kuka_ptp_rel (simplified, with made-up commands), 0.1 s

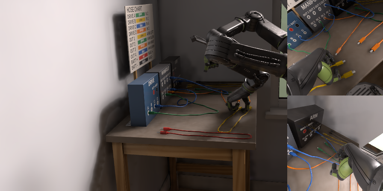R joints 127 40 -119 109 -94 104 -28, 476 -275 139, 23 1 -97, 1 -100 0, 10, tips 17 29 107, 18 65 108, 6 43 74, -10 40 66, -21 39 60. L joints 108 5 -114 134 -131 72 -48, 302 -66 -4, -6 -18 -98, -97 22 1, 11, tips 18 -28 106, 18 -65 107, 6 -43 74, -10 -40 66, -22 -39 59. Torso joints 256. Base. Camera 201 1483 504, 32 -91 -26, -95 -32 -7

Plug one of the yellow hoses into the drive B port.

R: GRIP(9.0)
L: GRIP(10.4)
